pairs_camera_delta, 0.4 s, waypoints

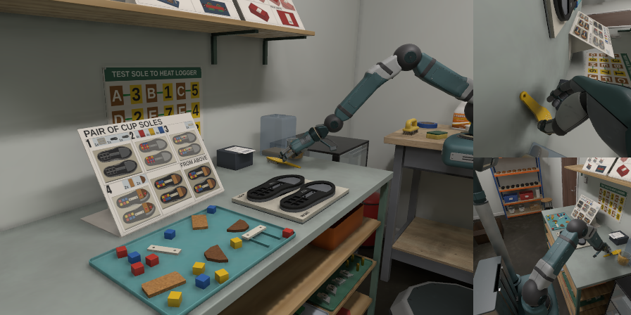R 226 -2 1515, -38 51 77, -84 16 -52, 42, tips 15 19 124, 24 75 125, 7 75 125. Base. Camera 422, 0 -97 -25

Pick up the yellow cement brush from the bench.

position x=+0 y=+23 z=+7 rotation rx=+0.4 ry=-0.3 rz=+0.4 grip=+1 thumb thumb_x=+0 thumb_y=+0 thumb_z=+0 index index_x=+0 index_y=+1 index_z=+0 middle middle_x=+0 middle_y=+1 middle_z=+0 | base forward=+0 left=+0 turn_left=+0.0
